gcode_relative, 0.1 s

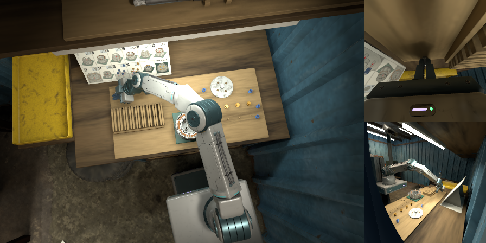R 682 359 33, 7 70 -71, -100 10 0, 4. Base. Camera 284 122 1128, 18 -5 -98, -23 -97 0

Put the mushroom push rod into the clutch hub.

G91 G1 X-0.7 Y-2.9 Z8.2 A-1.8 B-0.1 C0.3 S0.2
